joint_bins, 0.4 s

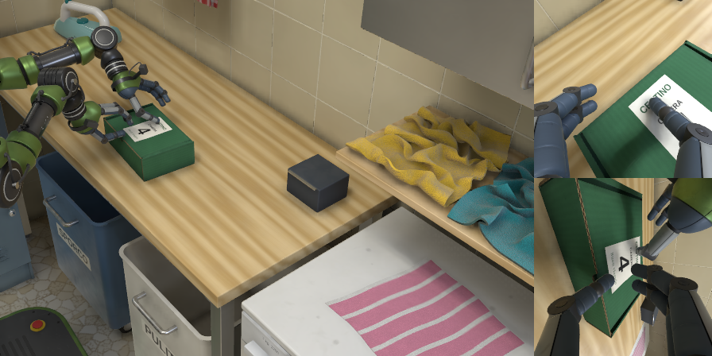R joints -44 -8 113 -13 -91 42, 466 3 108, 85 0 -53, 53 0 85, 21, tips 0 -19 145, 12 19 146, -12 18 147. L joints -4 8 90 51 -92 34, 596 45 97, 58 -43 -69, -70 -70 -16, 66, tips 0 42 145, 12 -41 146, -12 -41 146. Torso joints 752. Base. Camera -130 -1442 1102, 48 64 -60, 81 -58 3

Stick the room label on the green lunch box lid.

116 118 132 125 132 140 41 128 128 128 128 129 128 128 127 128 128 129 135 128 123 134 148 128 128 128 128 128 128 128 128 128 128 128 128 128
